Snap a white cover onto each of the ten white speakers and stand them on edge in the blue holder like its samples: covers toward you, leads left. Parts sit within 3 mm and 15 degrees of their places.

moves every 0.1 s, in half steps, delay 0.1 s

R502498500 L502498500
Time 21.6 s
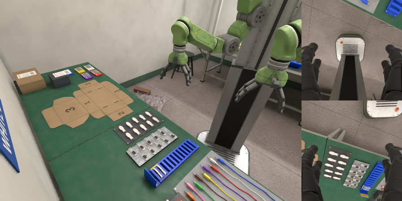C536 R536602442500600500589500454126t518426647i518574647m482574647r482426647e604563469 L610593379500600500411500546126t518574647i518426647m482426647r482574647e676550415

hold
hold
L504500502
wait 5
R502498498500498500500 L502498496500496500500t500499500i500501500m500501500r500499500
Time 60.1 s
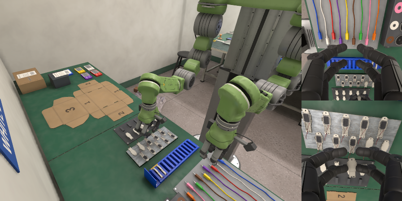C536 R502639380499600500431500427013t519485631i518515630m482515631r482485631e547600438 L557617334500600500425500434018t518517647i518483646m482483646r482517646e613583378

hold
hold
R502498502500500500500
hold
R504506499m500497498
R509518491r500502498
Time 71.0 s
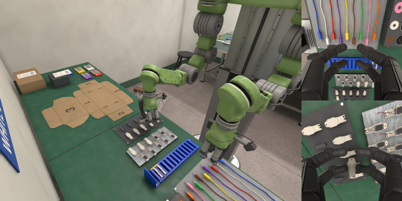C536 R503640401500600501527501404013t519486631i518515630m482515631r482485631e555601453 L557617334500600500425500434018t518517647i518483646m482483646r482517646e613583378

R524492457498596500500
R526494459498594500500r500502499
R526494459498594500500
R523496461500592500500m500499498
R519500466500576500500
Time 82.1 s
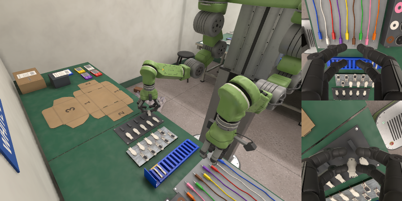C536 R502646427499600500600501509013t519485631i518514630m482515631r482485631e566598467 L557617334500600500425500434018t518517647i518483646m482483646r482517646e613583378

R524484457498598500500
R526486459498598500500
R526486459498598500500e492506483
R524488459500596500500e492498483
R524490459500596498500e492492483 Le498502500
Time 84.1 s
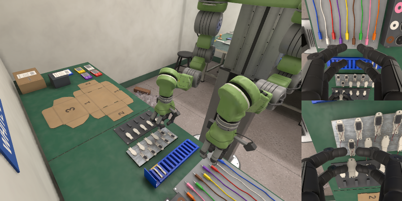C536 R519640394500600500420500440013t519485631i518514630m482515630r482485631e561605453 L557617334500600500425500434018t518517647i518483646m482483646r482517646e613583378

R511522489500496500500e502508496
R514536484500494500500e506510499
R516548484500494500500e506512501
R511546489498494500500r500504498
R507534495
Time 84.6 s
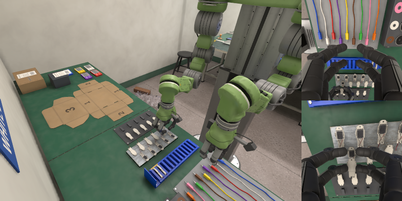C536 R522647391500600501422501437013t519485631i518514630m482515630r482485631e562607452 L557617334500600500425500434018t518517647i518483646m482483646r482517646e613583378

R502522498
R502516500m500497499
R502510502r500504497
hold
hold
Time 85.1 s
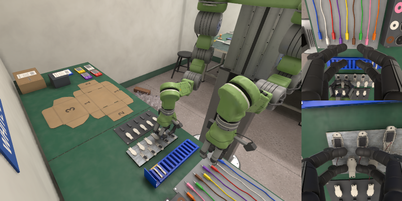C536 R523654390500600500423500436013t519485631i518514630m482515631r482485631e562610453 L557617334500600500425500434018t518517647i518483646m482483646r482517646e613583378

Rt500498500i500502501m500499499r500502498
Rt500494500i500506500m500503498r500497498
Ri500506500m500504498r500495498
Rm500505499r500494500
Rm500504501r500496502
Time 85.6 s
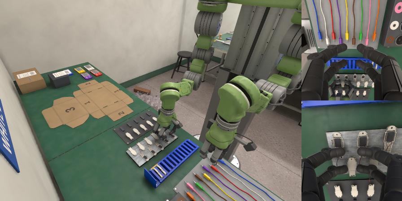C536 R523654390500600500423500436022t519481631i518519630m482517629r482484629e562610453 L557617334500600500425500434018t518517647i518483646m482483646r482517646e613583378

Rm500502501
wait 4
R502496502
R502492502
R500490500
R500492500
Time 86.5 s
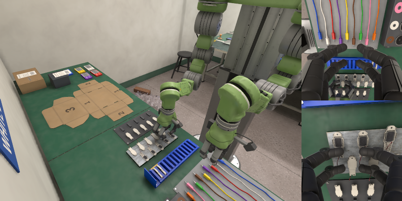C536 R523653390500600500423500436025t519479631i518521630m482520630r482480630e563610453 L557617334500600500425500434018t518517647i518483646m482483646r482517646e613583378

hold
hold
R493498511505500505500t500503500i500499500m500499500r500502500
R485498522511500509500t500506500i500495500m500496500r500505500
R481498526513500510500
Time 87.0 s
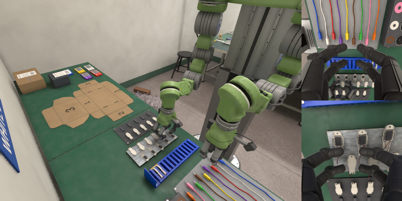C536 R522652391499600501423500436024t519480631i518521630m482520630r482480631e562610453 L557617334500600500425500434018t518517647i518483646m482483646r482517646e613583378

R481500526513500510500i500495500m500496500r500505500
R480500528513502512500t500502500i500495500m500496500r500505500
R483500526513500510500t500502500i500495500m500496500r500505500
R490498515507500507500t500503500i500495500m500496500r500505500
R497500506t500503500i500495500m500496500r500505500
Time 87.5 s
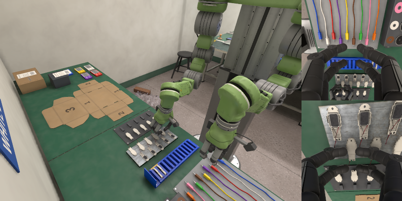C536 R516652398490599513423500436011t519486631i518513630m482515630r482487631e563608453 L557617334500600500425500434018t518517647i518483646m482483646r482517646e613583378

R500506502t500504500i500495500m500496500r500505500
R500512502t500504500i500495500m500496500r500505500
R502518502t500504500i500495500m500496500r500505500
R504524502t500504500m500496500r500503500
R507534507m500495500
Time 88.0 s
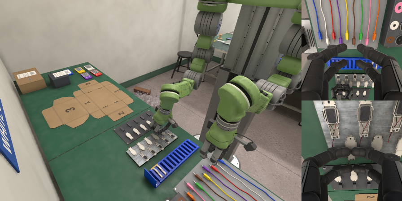C536 R515654398488598513423499436000t519492629i518506630m482509630r482494631e563609454 L557617334500600500425500434018t518517647i518483646m482483646r482517646e613583378

R507542509t500502502
R505542511
R505538511i500498503
R503522510
R501504508i500499504
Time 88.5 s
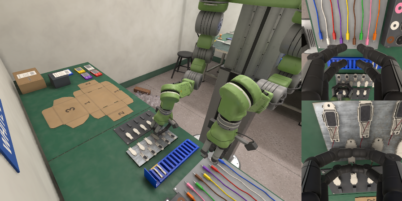C536 R516655397488599510423497436000t519496626i518507627m482507631r482494632e563610454 L557617334499600500425500434018t518517647i518483646m482483646r482517646e613583378

R499490506t500500504i500498503
R499478506506494501500t500494502i500503502m500504499r500496499
R498464514505460495500t500489500i500508500m500509499r500490499
R497456524506424489500t500485500i500514499m500514499r500485499
R494464529506406487500i500512500m500512500
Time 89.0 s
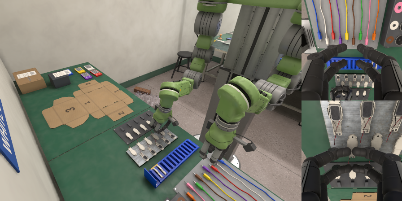C536 R515651399489599512431502428004t519490631i518510631m482510630r482491631e563608454 L556618334500600500425500434018t518517647i518483646m482483646r482517646e613583378

R492478531506400487500
R492488529506398487500
R492490529506398487500
R492490529506398489500
R492492529504398488500
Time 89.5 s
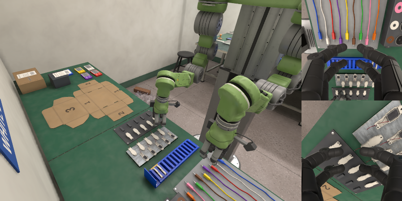C536 R513645406492599509514510402026t519479631i518521631m482521631r482478631e564601460 L557617334500600500425500434018t518517647i518483646m482483646r482517646e613583378

R492494531503398490500
R492494529501398490500
R494496529501396490500
R492498529501396492500
R492500529501398494500
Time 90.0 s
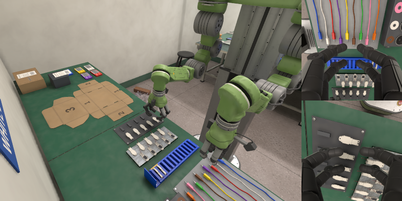C536 R511643414496600505589506454027t519479631i518521631m482522631r482478631e567597465 L557617334500600500425500434018t518517647i518483646m482483646r482517646e613583378

R492500529499398494500
R494502531499398496500e508492513
R494506529499402496500e507498511
R495510524499418496500e503506506
R496512516498440498500e501510504
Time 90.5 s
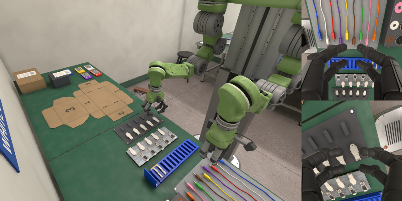C536 R509644421499600501590501543027t519479631i518521631m482522631r482478631e569594468 L557617334500600500425500434018t518517647i518483646m482483646r482517646e613583378

R499508508500468500500e500508502
R499502504
hold
hold
R502524500498500500500
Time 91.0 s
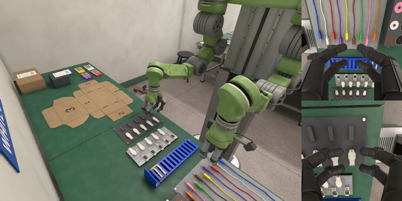C536 R508646423500600501575500567027t519479631i518521631m482522631r482478631e569595469 L557617334500600500425500434018t518517647i518483646m482483646r482517646e613583378

R502546502
R502548502
R500532500
R502520500
R502510502t500505500i500497500m500497500r500503500
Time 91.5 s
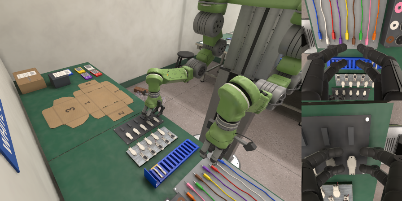C536 R508655423500600500575500567027t519479631i518521631m482522631r482478631e569599469 L557617334500600500425500434018t518517647i518483646m482483646r482517646e613583378

Rt500507500i500495500m500495500r500505500
R502500500i500495500r500505500
R502500500i500495500m500495500r500505500
Rt500502498i500493497m500493497r500507497
Rt500499500i500498500m500498500r500502500
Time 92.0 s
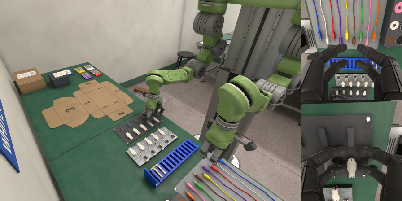C536 R508656423500600500575500567015t519485631i518517631m482517631r482483631e570600469 L557617334500600500425500434018t518517647i518483646m482483646r482517646e613583378

Rt500501499i500495498m500495498r500505498
Rt500506496i500489494m500487493r500513493
Rt500500501i500501501m500499500r500501500
Rt500498501
hold
